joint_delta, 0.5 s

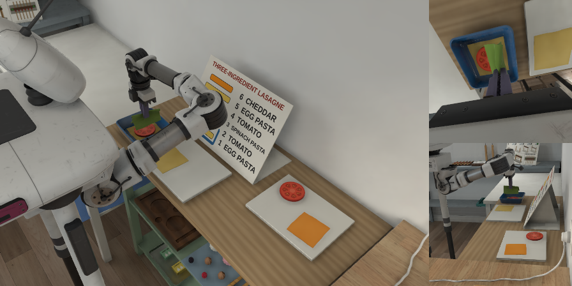R joints 15 108 -83 112 -71 89 -81, 562 308 963, 1 0 -100, -2 -100 0, 3. Torso joints 582. Camera 10 -772 1848, 48 59 -65, 78 -63 0

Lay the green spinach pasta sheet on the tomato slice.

R477501492480498499508499
